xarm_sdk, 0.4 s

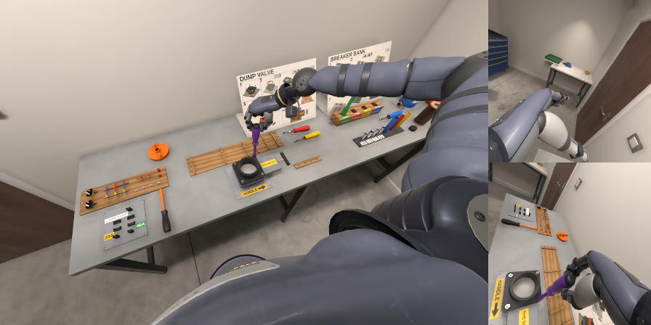R 524 -244 1127, 2 8 -100, 61 79 7, 20, tips 14 30 124, 24 66 126, 5 62 125, -11 43 56, -22 42 51. L 398 404 1463, 74 40 -54, 48 -88 0, 96, tips 15 12 123, 21 -106 124, 4 -106 125, -13 -107 122, -28 -104 102. Base. Head -22 57. Camera 115 -26 1615, 50 -21 -84, -38 -92 0
right.set_servo_cartesian([523.9, -244.3, 1126.8, 175.8, -2.0, 142.3])
right.set_gripper_position(174)
right.move_thumb(14.0, 29.8, 123.7)
right.move_index(23.7, 66.3, 125.8)
right.move_middle(5.3, 62.5, 124.6)
right.move_ring(-10.5, 42.8, 56.4)
right.move_little(-22.2, 41.6, 51.0)
left.set_servo_cartesian([398.2, 403.8, 1463.3, -179.9, -57.3, 28.5])
left.set_gripper_position(850)
left.move_thumb(15.1, 12.0, 123.1)
left.move_index(21.1, -105.7, 124.2)
left.move_middle(4.0, -106.2, 125.3)
left.move_ring(-12.5, -106.9, 121.5)
left.move_little(-28.1, -104.4, 102.2)
base.move(0.0, 0.0, 0.0)
head.move(-22.3, 57.3)

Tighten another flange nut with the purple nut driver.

right.set_servo_cartesian([524.4, -242.2, 1126.7, 175.5, -2.3, 178.7])
right.set_gripper_position(43)
right.move_thumb(17.7, 53.1, 115.5)
right.move_index(22.1, 50.5, 121.2)
right.move_middle(5.4, 53.0, 120.6)
right.move_ring(-10.2, 42.6, 56.7)
right.move_little(-21.8, 41.6, 51.0)
left.set_servo_cartesian([398.1, 403.8, 1463.1, -179.9, -57.3, 28.6])
head.move(-22.2, 57.2)
